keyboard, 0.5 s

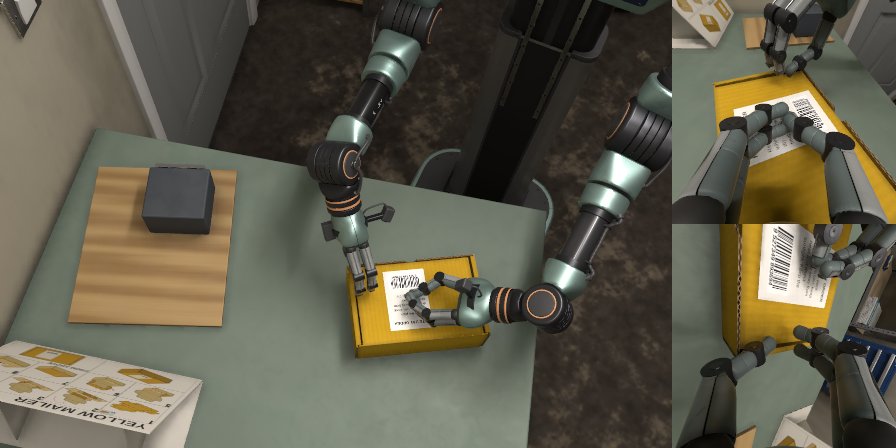R 59 1179 467, 21 79 -58, 27 -62 -74, 19, tips 0 -18 145, 12 18 146, -12 18 147. L 156 1182 436, -83 49 26, 30 1 95, 0, tips 0 7 144, 12 -3 146, -12 -1 144. Base. Camera 1278, 1 90 44, 100 -1 0

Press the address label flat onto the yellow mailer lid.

R> f4 z5 thumb 0 -5 2 L> d2 r2 s4 middle 0 -1 1
